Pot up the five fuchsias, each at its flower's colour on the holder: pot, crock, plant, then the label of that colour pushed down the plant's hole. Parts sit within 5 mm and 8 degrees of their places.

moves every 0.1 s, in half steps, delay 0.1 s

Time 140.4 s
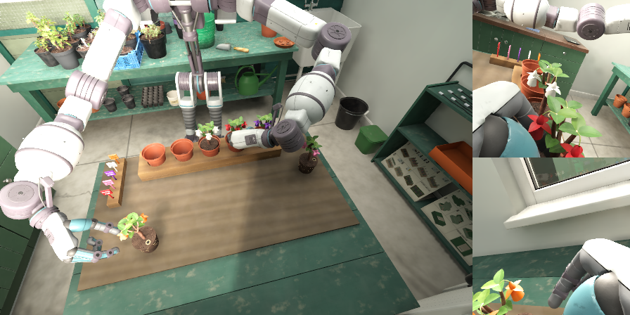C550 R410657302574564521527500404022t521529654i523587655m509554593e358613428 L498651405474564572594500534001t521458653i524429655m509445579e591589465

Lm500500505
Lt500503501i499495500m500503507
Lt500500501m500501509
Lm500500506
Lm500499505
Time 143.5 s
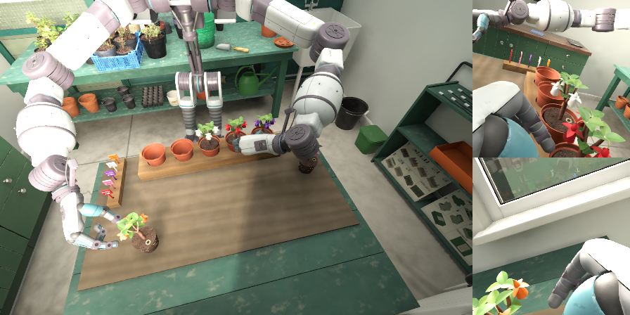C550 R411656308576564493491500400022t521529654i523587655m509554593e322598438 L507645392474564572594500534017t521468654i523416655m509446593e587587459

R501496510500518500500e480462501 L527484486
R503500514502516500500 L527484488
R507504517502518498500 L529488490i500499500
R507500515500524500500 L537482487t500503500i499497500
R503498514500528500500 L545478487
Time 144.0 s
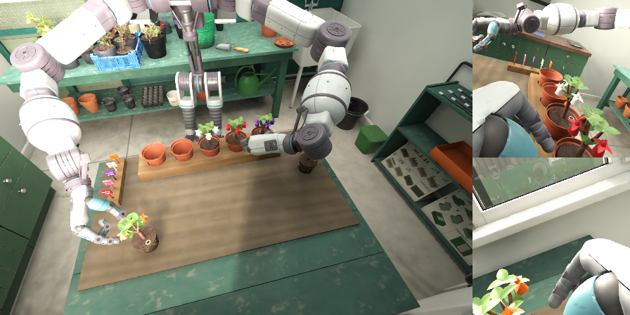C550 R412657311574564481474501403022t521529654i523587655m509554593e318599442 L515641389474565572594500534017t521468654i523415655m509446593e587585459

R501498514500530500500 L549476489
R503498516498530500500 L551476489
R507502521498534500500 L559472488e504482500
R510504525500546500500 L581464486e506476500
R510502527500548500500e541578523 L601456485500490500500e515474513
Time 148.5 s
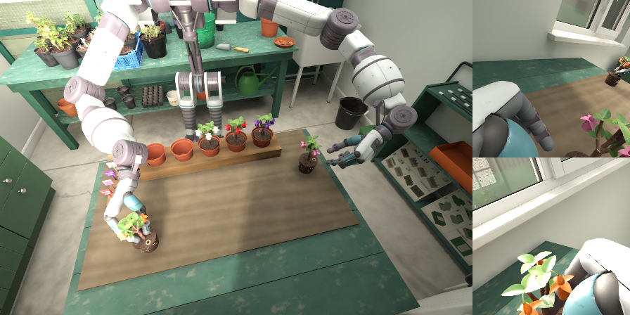C550 R426661309554565446430500429000t521544653i524573655m508554593e340628444 L589654379427564523531500595021t521471654i522413655m509446593e604585490

Rt500502499i500497499
Rt500506498i500494498m500500498
Rt501509497i501491497m500499496
hold
Rt501510497i502490497m500500496
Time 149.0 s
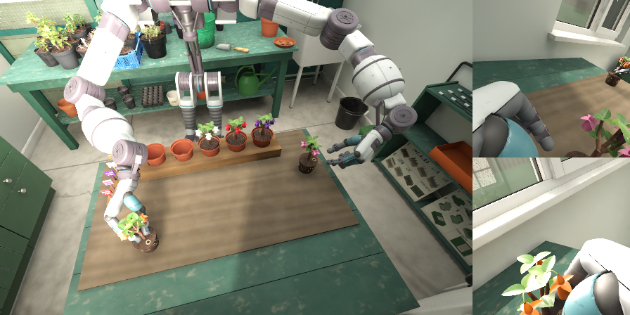C550 R426661309554565446430500429000t521545653i524571655m508553590e340628444 L589654379427564523531500595021t521471654i522413655m509446593e604585490

Rm500500496
Rm500500496
Rm500500496
R500492500
R500480502m500500496
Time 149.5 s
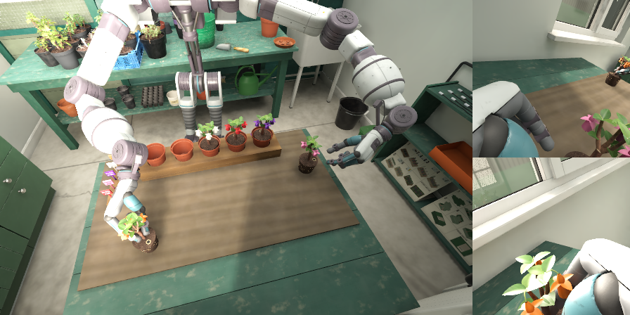C550 R426661309554565446430500429000t521546653i525571655m509554584e340628444 L589654379427564523531500595021t521471654i522413655m509446593e604585490

R503466516500494500500
R507458539500482500500m500501497e455476509
R508456555500466500500e429462515
R508458561500448500500e413444516
R508464559502438500500t502509497m500501498e413428512
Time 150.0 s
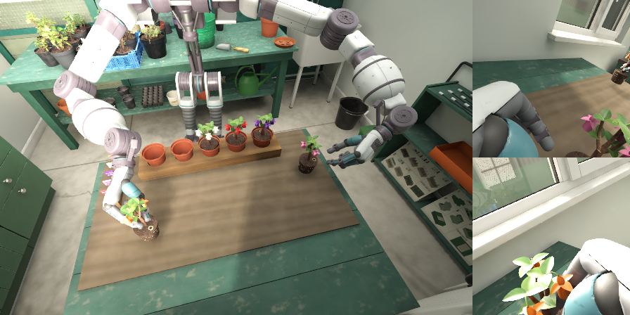C550 R429651320564565460447499415000t521546653i525571655m509555580e327620447 L589654379427564523531500595021t521471654i522413655m509446593e604585490

R508468555502438498500e423412505
R509468549500440498500e436402496
R507476543500448498500e453404489
R506480536502458498500e467414484
R506480532502462500500e481436487
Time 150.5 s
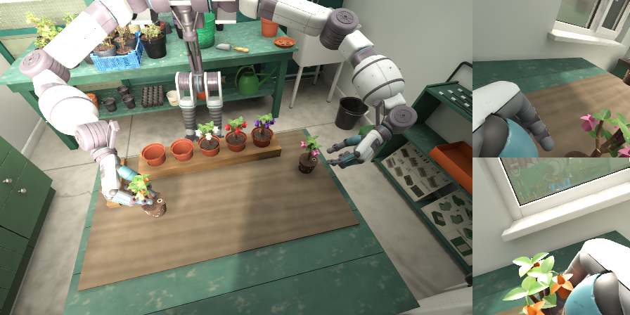C550 R432645334576565494492500400000t521546653i525571655m509556578e313599446 L589654379427564523531500595021t521471654i522413655m509446593e604585490

R504482530500462500500e490464493
R506482530500460500500e500492498
R508482533502460500500e510524503
R512480535502458498500e518542503
R513480543500450498500
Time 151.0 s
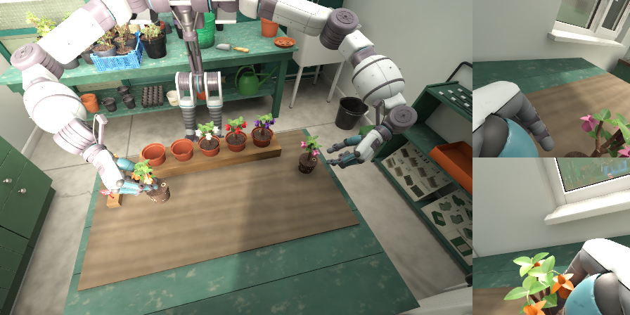C550 R434640344573565520526501404000t521546653i525571655m509556578e313599446 L589654379427564523531500595021t521471654i522413655m509446593e604585490

R516474553500438498500
R522470564500430498500t503509498
R524470566500426498500
R525472568502426500500e566494450
R525472568502426500500e570484447
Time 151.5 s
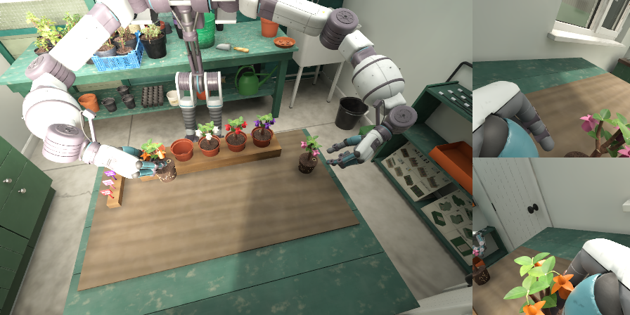C550 R438634361550565558576500435000t521546653i525571655m509556578e325603438 L589654379427564523531500595021t521471654i522413655m509446593e604585490

R525476568502426500500e576482447
R527478570502426500500e582482448
R529480574502428502500e581482453
R529482576500430502500e575474457
R525492576500440502500e558480470
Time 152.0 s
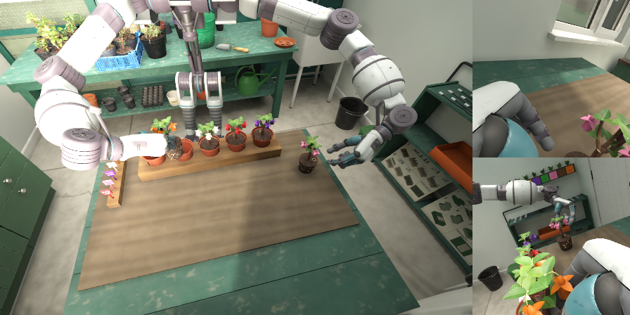C550 R443628381506565576600499493000t521546653i525571655m509556578e344599427 L589654379427564523531500595021t521471654i522413655m509446593e604585490

R523504572502456502500e537496485
R516518555502474500500e520510495
R508524531502488500500
R501528510
R500534502
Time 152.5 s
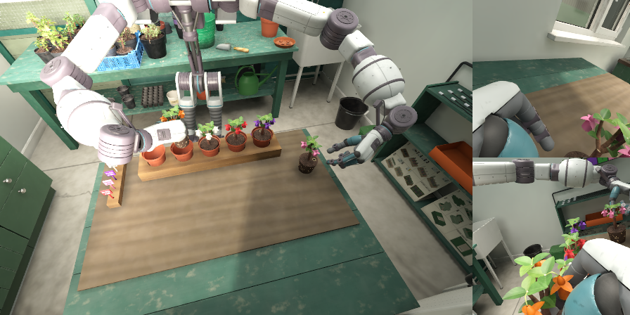C550 R445632393489564576599500515000t522546653i525571655m509556578e349600425 L589654379427564523531501595021t521471654i522413655m509446593e604585490

R500538500
R500540500
R500540500
R500536500
R500524500
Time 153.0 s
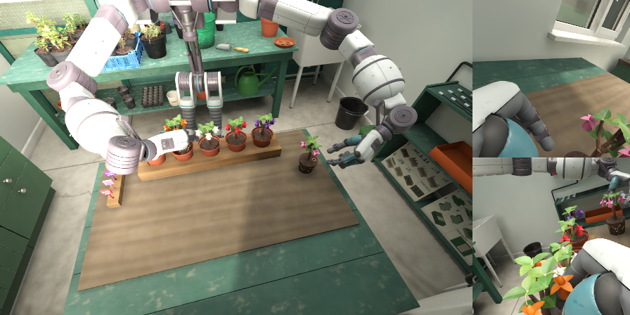C550 R445642393489564576599500515000t522546653i525571655m509556578e350604426 L589654379427564523531500595021t521471654i522413655m509446593e604585490

R500510500498498500500
hold
hold
hold
R498510502500504500500t504509497i501491497e490498503
